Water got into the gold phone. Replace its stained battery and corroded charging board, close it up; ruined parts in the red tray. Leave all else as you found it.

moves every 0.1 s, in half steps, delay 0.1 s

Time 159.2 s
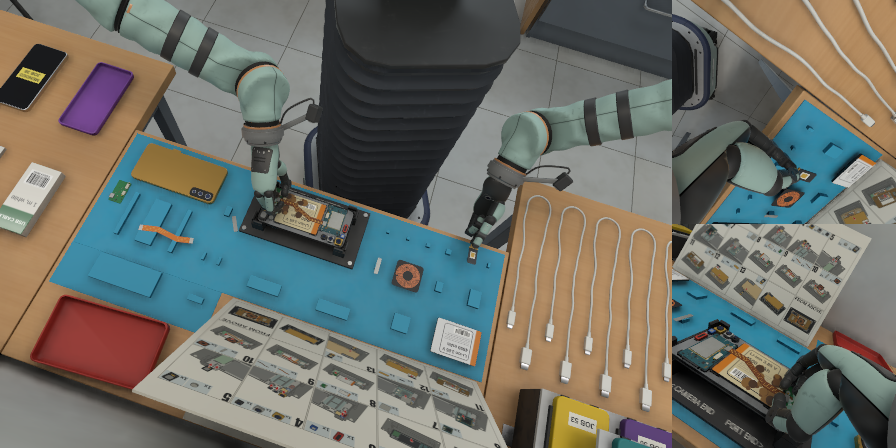C568 R488672326532594486469496405001t515529590i516550592m505537562e421594375 L572670310457506410505401491000t514465604i515456605m505462552e641593346

R500498502
Rt499500501i499500500
hold
Rt499502501i500497500
Rt500504501i501495500
R500500500t500504500i501495500
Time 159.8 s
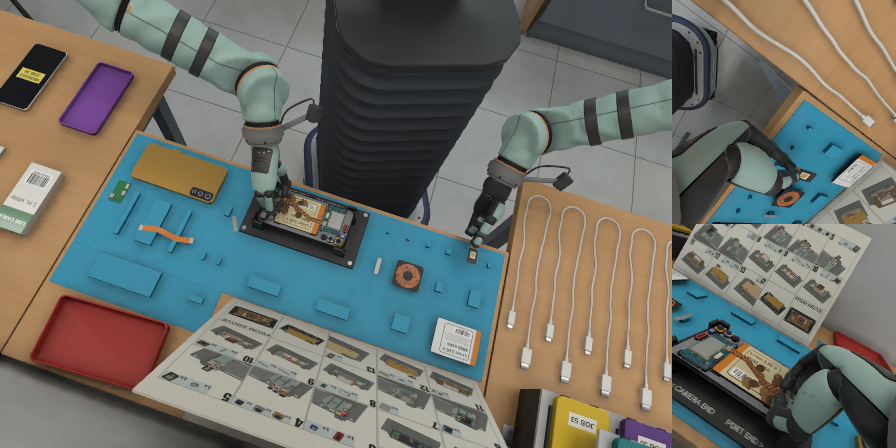C568 R488672326531594486469496405000t515531590i515548592m505537562e421594375 L572670310457506410505401491000t514465604i515456605m505462552e641593346

Rt500504500i500500499
Rt500501499i500498499
Rt501504497i501495497m500500498
Rt501505497i502492496m500500497
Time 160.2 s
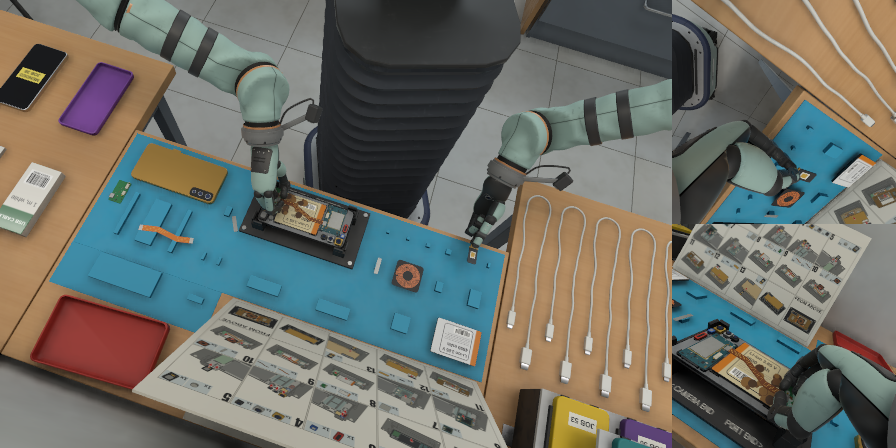C568 R488672326531594486469496405000t515532590i516548592m505537562e421594375 L572670310457506410505401491000t514465604i515456605m505462552e641593346

Rt501506497i501492496
R502498502m500500497
Rm500500497
hold
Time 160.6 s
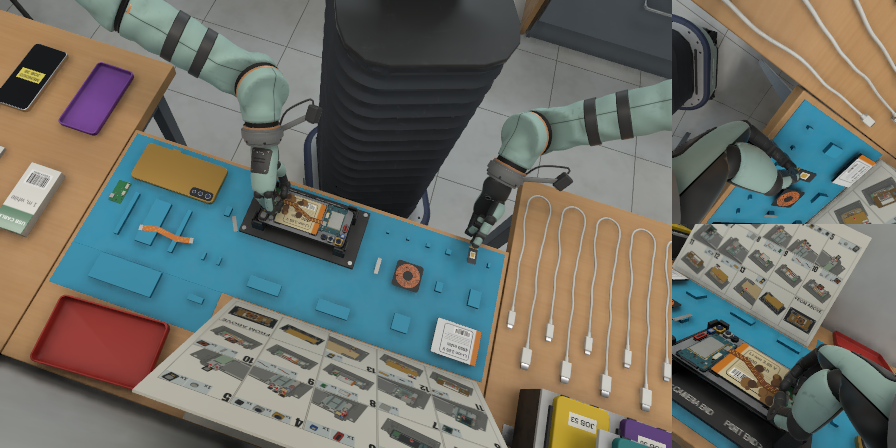C568 R488672326532594486469496405000t515531590i515547592m506537558e421594375 L572670310457506410505401491000t514465604i515456605m505462552e641593346

Rm500500497
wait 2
Rm500500498
R502496502
hold
R502494502m500501498
hold
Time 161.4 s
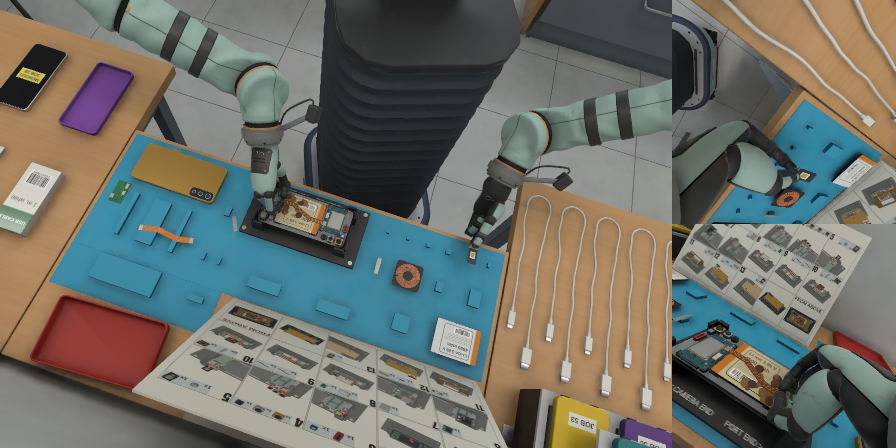C568 R488671326532594486469496405000t515531591i515547592m506537553e421594375 L571670310457506410505401491000t514465604i515456605m505462552e641593346

R500494502
hold
hold
hold
R497490503
